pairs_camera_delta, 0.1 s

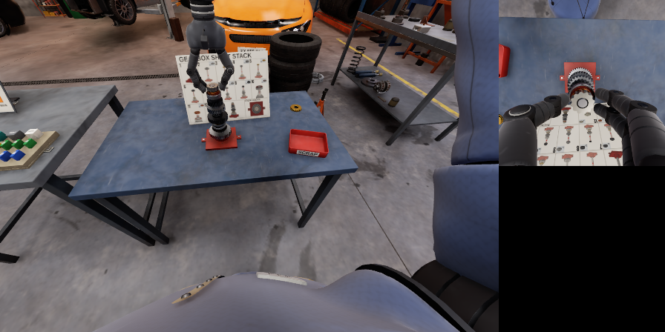R -129 -286 583, -4 64 77, -100 2 -7, 43, tips 0 -33 176, 15 32 178, -15 33 178. Base. Camera 525, 0 -63 -77

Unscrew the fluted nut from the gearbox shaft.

position x=+0 y=+1 z=+0 rotation rx=+0.0 ry=+15.8 rz=+19.4 grip=-1 thumb thumb_x=+0 thumb_y=+0 thumb_z=+0 index index_x=+0 index_y=+0 index_z=+0 middle middle_x=+0 middle_y=+0 middle_z=+0 | base forward=+0 left=+0 turn_left=+0.0
